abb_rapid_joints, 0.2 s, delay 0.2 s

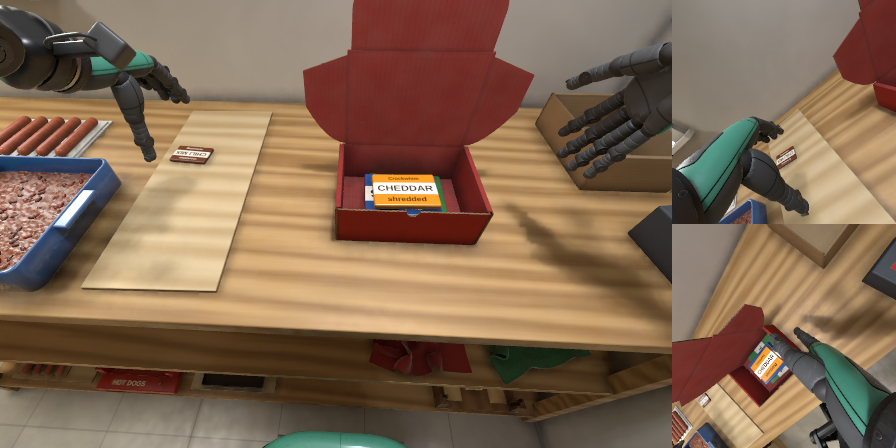R joints 48 58 -8 108 90 -99 120, 492 -245 1104, 17 91 -38, 30 -42 -86, 49, tips 69 88 87, 34 146 93, 6 157 97, -23 148 94, -49 123 83. L joints 52 71 -29 122 58 -71 37, 527 277 1044, 20 -2 -98, -98 9 -20, 96, tips 15 12 123, 21 -106 124, 4 -106 125, -13 -106 122, -28 -104 102. Torso joints 240. Base. Head 3 43. Camera 137 3 1287, 64 3 -77, 5 -100 -1
T_ROB_R: MoveAbsJ [48.2,57.6,-8.5,108.3,90.2,-99.2,120.4], vmax, fine, tool0;
T_ROB_R: g_MoveTo 48.9;
T_ROB_R: Set_thumb [68.5,87.8,86.9];
T_ROB_R: Set_index [34.4,146.1,93.1];
T_ROB_R: Set_middle [5.5,157.3,97.4];
T_ROB_R: Set_ring [-22.7,148.0,93.5];
T_ROB_R: Set_little [-49.1,123.1,83.0];
T_ROB_L: MoveAbsJ [51.7,70.8,-29.5,121.5,58.0,-71.1,36.8], vmax, fine, tool0;
T_ROB_L: g_MoveTo 96.0;
T_ROB_L: Set_thumb [15.3,12.4,123.0];
T_ROB_L: Set_index [21.1,-105.7,124.1];
T_ROB_L: Set_middle [4.0,-106.2,125.4];
T_ROB_L: Set_ring [-12.6,-106.5,121.5];
T_ROB_L: Set_little [-28.3,-104.3,102.2];
Set_torso [240.1];
Set_base [0.0,0.0,0.0];
Set_head [2.6,42.7];

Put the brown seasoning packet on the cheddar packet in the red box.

T_ROB_R: MoveAbsJ [48.0,57.7,-8.2,108.4,90.3,-99.2,120.5], vmax, fine, tool0;
T_ROB_R: g_MoveTo 48.6;
T_ROB_R: Set_thumb [68.3,87.6,87.2];
T_ROB_R: Set_index [34.2,145.7,93.8];
T_ROB_R: Set_middle [5.6,157.2,97.9];
T_ROB_R: Set_ring [-22.8,147.6,93.7];
T_ROB_R: Set_little [-49.8,123.3,82.4];
T_ROB_L: MoveAbsJ [61.2,55.6,-35.3,94.8,57.8,-73.3,18.8], vmax, fine, tool0;
T_ROB_L: g_MoveTo 76.4;
T_ROB_L: Set_thumb [14.9,-1.2,124.2];
T_ROB_L: Set_index [21.1,-91.0,125.0];
T_ROB_L: Set_middle [4.1,-92.0,125.4];
T_ROB_L: Set_ring [-12.6,-94.5,121.6];
T_ROB_L: Set_little [-27.4,-94.2,107.1];
Set_base [0.1,0.1,0.0];
